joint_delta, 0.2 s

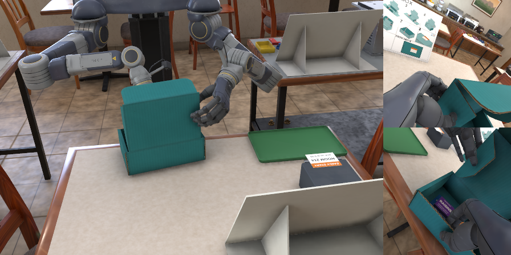R joints 24 83 -89 111 52 -75 62, 441 14 807, 0 0 -100, 89 46 0, 0, tips 16 41 124, 20 53 125, 5 50 125, -12 46 121, -27 49 109. L joints 58 55 -66 106 65 -52 68, 553 113 916, 18 -87 -47, -97 -22 4, 29, tips 14 -24 124, 21 -68 125, 4 -69 125, -12 -76 122, -27 -66 109. Torso joints 409. Base. Camera 1527 30 1428, -86 7 -50, 10 99 -4

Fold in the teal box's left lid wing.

R500500499500500500500500t501534481i499479489m500491495r501496499l500500500 L498486494522430505545483t501494499i500502499m500502500r500501500l500500500 B500500500
